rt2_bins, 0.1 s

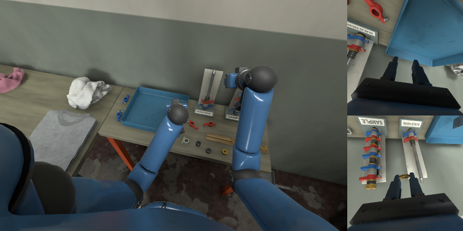R 635 -93 287, 68 19 -71, -27 96 0, 26. L 585 126 118, 68 20 -70, -29 96 0, 39. Base. Camera 100 16 756, 56 13 -82, 23 -97 0

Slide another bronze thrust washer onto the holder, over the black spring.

0 139 141 134 128 128 114 208 128 128 128 128 128 128 148 128 128 128
